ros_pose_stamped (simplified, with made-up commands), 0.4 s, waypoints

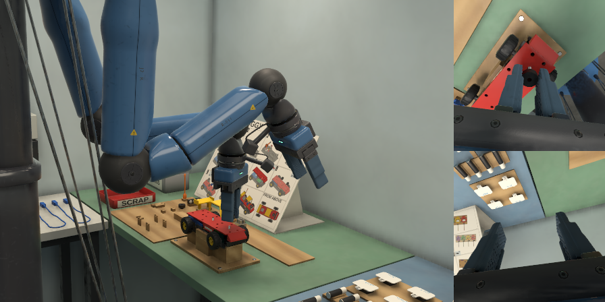R 439 -281 259, 50 -7 -87, 14 99 0, 68. L 388 -66 117, 0 0 -100, -87 -50 0, 21. Base. Camera -414 -1189 595, 56 80 -23, 82 -57 2
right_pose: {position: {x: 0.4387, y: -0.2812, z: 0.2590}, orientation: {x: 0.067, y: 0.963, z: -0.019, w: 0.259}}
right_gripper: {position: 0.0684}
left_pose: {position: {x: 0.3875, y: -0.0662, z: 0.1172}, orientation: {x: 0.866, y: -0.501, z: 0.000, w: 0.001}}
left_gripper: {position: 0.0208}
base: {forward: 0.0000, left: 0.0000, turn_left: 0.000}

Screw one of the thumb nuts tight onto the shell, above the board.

right_pose: {position: {x: 0.4388, y: -0.2816, z: 0.2590}, orientation: {x: 0.067, y: 0.963, z: -0.019, w: 0.259}}
left_pose: {position: {x: 0.3867, y: -0.0656, z: 0.1137}, orientation: {x: 0.866, y: -0.501, z: 0.000, w: 0.001}}
left_gripper: {position: 0.0000}
